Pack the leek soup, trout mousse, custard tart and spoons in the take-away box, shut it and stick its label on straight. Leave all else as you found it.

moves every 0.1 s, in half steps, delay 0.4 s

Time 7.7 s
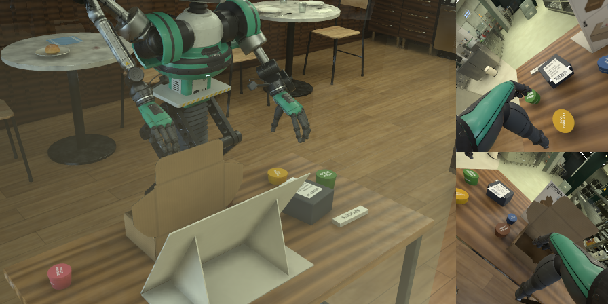C526 R451671608500600501572500431096t515488623i521606624m504606625r487607622l472604602e389559659 L549676645500600500428500569096t515512623i521394624m504394625r487393622l472396602e551666737

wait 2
Li501500500r500511501l500502501
Li502500500m501500500r500542494l502524507
Li502500500m502500500r502563467l506554496
Lr503551448l507561468
Ll505539455
Ll501511465
Ll500499484
Lr500500495l500499494
Ll501500497
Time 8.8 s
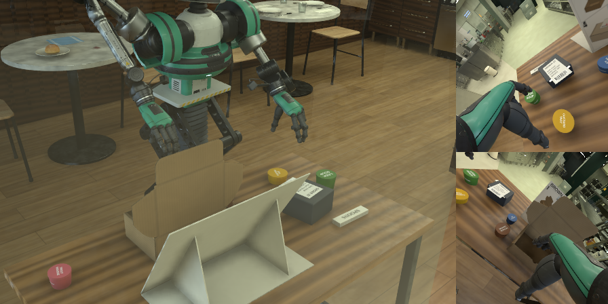C526 R451671608500600501572500431096t515488623i521606624m504606625r487607622l472604602e389559659 L549676645500600500428500569096t515512623i523394624m506394625r490459581l478459587e551666737

Ri501500500r500489501l500498501
Ri502500500m501500500r500458494l502476507
Ri502500500m502500500r502437467l506446496
Rm502500500r503449447l507439468
Rr502476456l505461455
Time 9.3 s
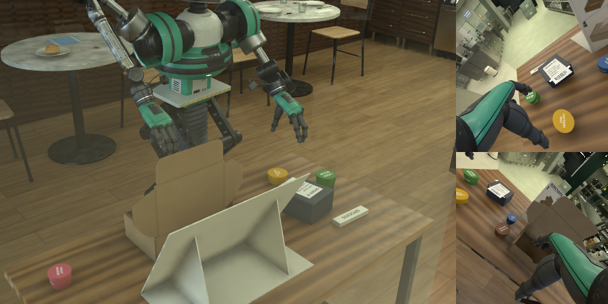C526 R451671608500600501572500431096t515488623i521606624m504606625r487606622l472604602e389559659 L549676645500600500428500569096t515512623i523394624m506394625r490460567l479461560e551666737

Rl501489465
Rr500500496l500501484
Rr500500498l500501494 Lt500499500m500501500
Rr500501496l501500497 L511502496e510492500
L531504490i501502501e526480501
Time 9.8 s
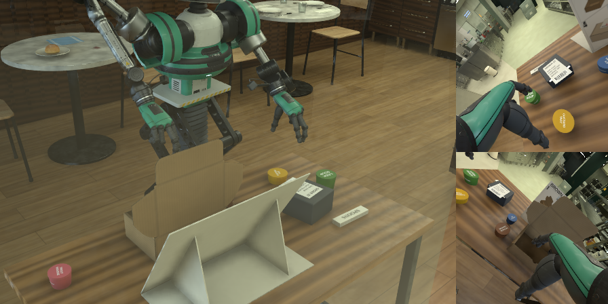C526 R451671608500600501572500431096t515488623i523606624m506606625r490539572l479538570e389559659 L549676645500600500428500569096t515512623i523394624m506394625r490460566l479461560e551666737

Rr500500498 L564508478t500498501m500502500e535474501
Rr500500499 L594514468t500497501i500503501m500501500e529472498
L614518462t500496501e524472491
L618516458t500492502i500502501m500502501r500499499l500500499
L603514466500498500500t500498500i500502500m500503500
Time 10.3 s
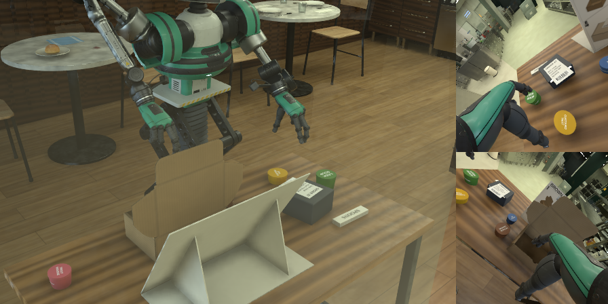C526 R451671608500600501572500431096t515488623i523606624m506606625r490540567l479539560e389559659 L552677643500600500428500569096t515511623i524395625m506395625r490460566l479461560e555663737

L575508474t500496501m500502500
L540506484t500492501i500503500m500504500r500500498l500500498
L518502493t500502500i500496499m500501500r500500501l500500501
Lt500499500m500501500r500500501l500500501
Lt500506499i500495498
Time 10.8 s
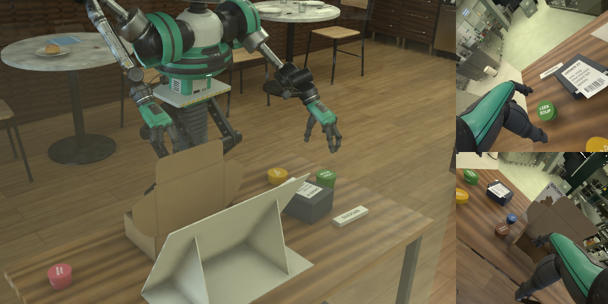C526 R451671608500600501572500431096t515488623i523606624m506606625r490540566l479539560e389559659 L579681634499600501427499569090t515505625i524401626m506398626r490460566l479461559e560656733

L500500500i500498499
Li500500499
hold
L500508500
L500522500
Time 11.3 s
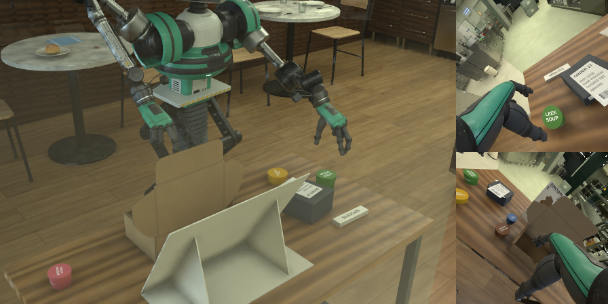C526 R451671608500600501572500431096t515488623i523606624m506606625r490540566l479539560e389559659 L582681632500600500427500569090t515505625i523400626m506400626r490460566l479461560e560655732

L500544502
L500566502t500501500i500501501
L500576502t500499500i500502501
L500572500t500494501i500505501m500503500r500500499l500500499
L500560500t500497500i500501500m501500500r499500500l501500500
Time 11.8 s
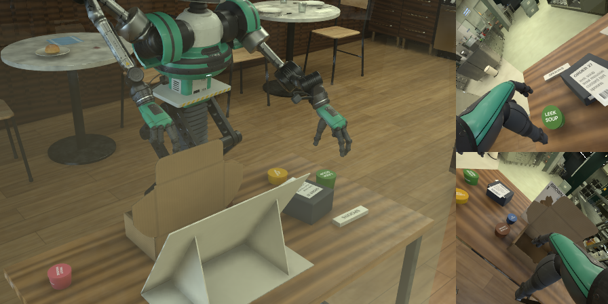C526 R451671608500600501572500431096t515488623i523606624m506606625r490540566l479539560e389559659 L583684632500600500427500569092t515507625i523400625m506400626r490460566l479461560e559657733

L500548502t500495501i500501500m500503500r500500499l500500499
L500542502t500503499i500500499m500502500r500500501l500500501
L500540500t500503500i500499500m500501500
L498536500t500496500i500502500m500503500r500500499l500500499
L498526500t500499500i500502500r499500500l501500500
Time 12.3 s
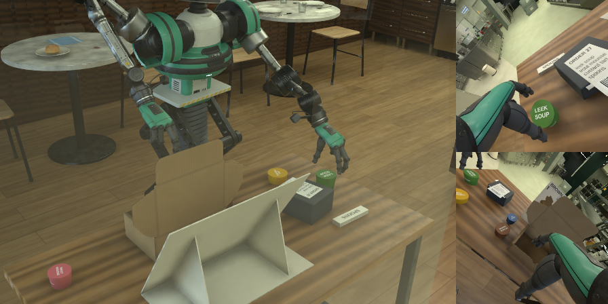C526 R451671608500600501572500431096t515488623i523606624m506606625r490540566l479539560e389559659 L583702632500600501427499569086t515503625i523403626m506401626r490460566l479461559e555661734

L500514500t500498500i500503500m500505500r499500500
Lt500500499i500503500m500505500r500500501l500500501
Li500503500m500505500
Lt500498500i500503500m500505500
Lt500497500i500503500m500505500
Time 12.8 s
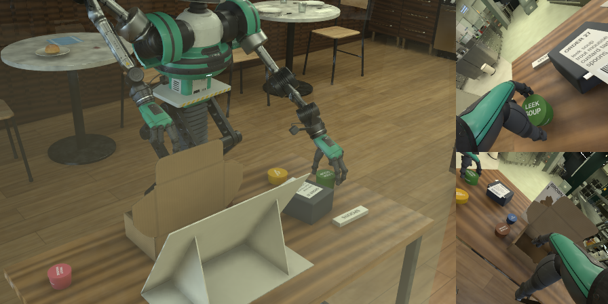C526 R451671608500600501572500431096t515488623i523606624m506606625r490540566l479539560e389559659 L582710632500600500427499569081t515501625i523404626m506405626r490460565l479461559e554663734

Lt500496500i500503500m500505500
Li500503500m500505500
Lt500497500i500503500m500505500
Lt500497500i500503500m500505500
Lt500497500i500503500m500505500
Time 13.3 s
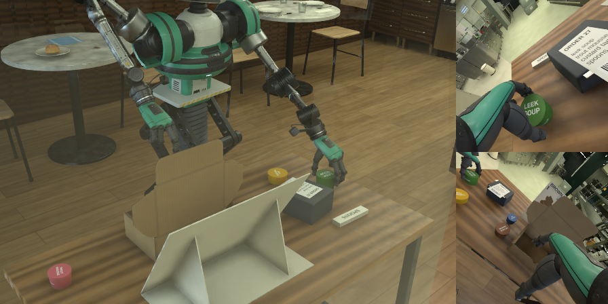C526 R451671608500600501572500431096t515488623i523606624m506606625r490540566l479539560e389559659 L583711632500600500427500569074t515500625i523409626m506412626r490460566l478461560e554663735

Lt500497500i501503500m500500499
Lt500497500i501503500m500498500
Lt500501500i500504500
Li500504500
Li500504500
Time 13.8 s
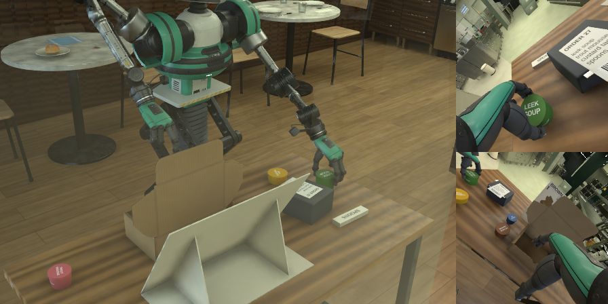C526 R451671608500600501572500431096t515488623i523606624m506606625r490540566l479539560e389559659 L583711632500600500427500569063t515494625i523414626m506420626r490460566l478461560e554663735

Lt500497500i500501500m500502500
Lt500488500i499504500m500506499r500500497l501500498
Lt501480499i499508499m500509498l501500497
Lt501480498i499510499m500509498r500500497
Lt501480498i499512499m500510498r500500497l501500497
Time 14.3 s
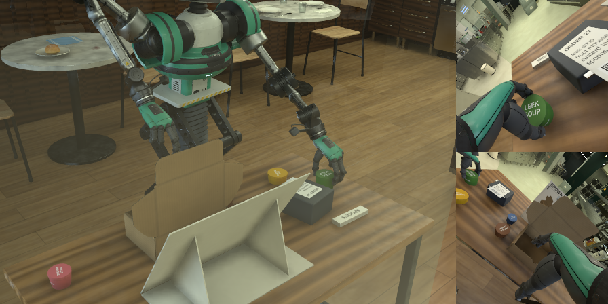C526 R451671608500600501572500431096t515488623i523606624m506606625r490540566l479539560e389559659 L583711632500600500427500569062t515495625i524418626m506418626r490460566l478461560e554663735

Lm500511498r500500497
Lt501480498r500500497l501500498
Lm500510498r500500497l500500498
L500490500
L500476500r500499497l500500498e512492502
L500450500
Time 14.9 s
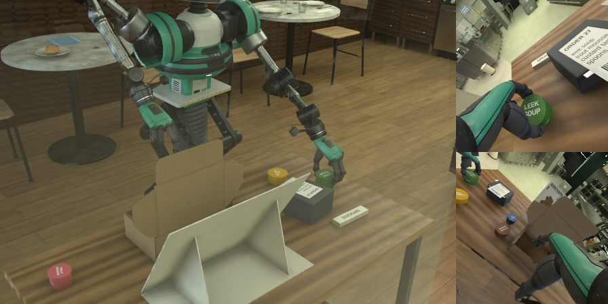C526 R451671608500600501572500431096t515488623i523606624m506606625r490540566l479539560e389559659 L583711632500600500427500569057t515491625i524419626m506420625r490460561l479461556e554663735

L500426500
L500402500r499499498l500499499
L500390500
L500398500
L500420500r500498499l500499499
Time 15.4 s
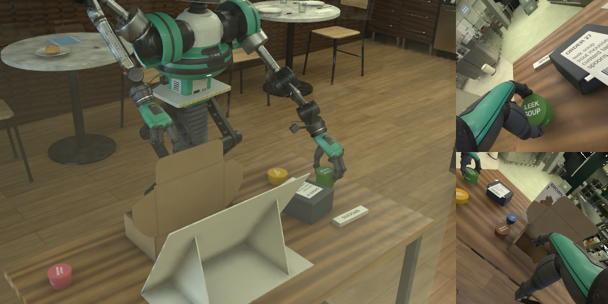C526 R451671608500600501572500431096t515488623i523606624m506606625r490540566l479539560e390559659 L583704632500600500427500569057t515491625i524419626m506421625r490459558l479461553e556661735

L500452500
L500478500
hold
hold
hold
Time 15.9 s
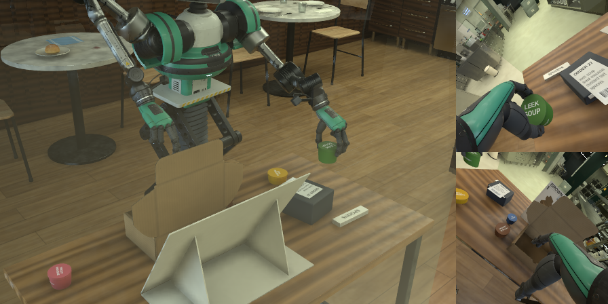C526 R451671608500600501572500431096t515488623i523606624m506606625r490540566l479539560e389559659 L583681633500600500427500569057t515491625i524419626m506421625r490458556l478459551e560655732

B500499504
B498495514
B497490528
B496485542
B495481555
L498500498 B494478566
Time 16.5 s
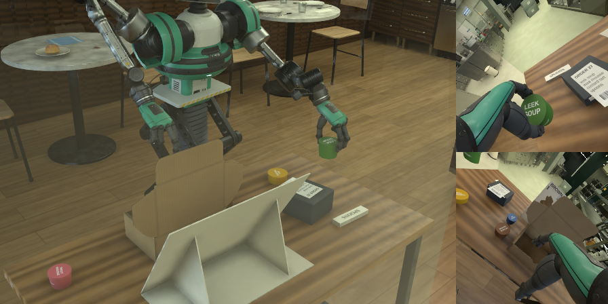C526 R452671607500600501573500431096t515488623i523606624m506606625r490540566l479539560e390559657 L583680633500600500427500568057t515491625i524419626m506421625r490457556l478459551e559655733

B493475573
B493473578
B493473580
B494473579
B493475574
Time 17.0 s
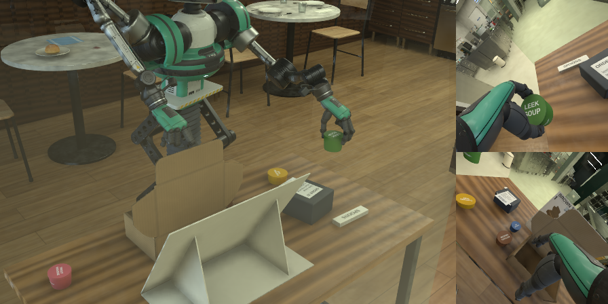C526 R466671602500600501584500446096t515488623i523606624m506606625r490540566l479539560e397559638 L591680651500600500416500554057t515491625i524419626m506421625r490457556l478459551e548655745

B494477567
B495481557
B496484545
B496490531
R500498502 B498494516
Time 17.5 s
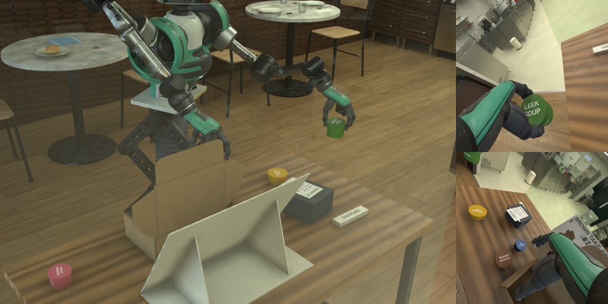C526 R490671598500600501595501470096t515488623i523606624m506606625r490540566l479539560e413559615 L597680679500600500404500529057t515491625i524419626m506421625r490457556l478459551e530655759

hold
hold
hold
hold
hold
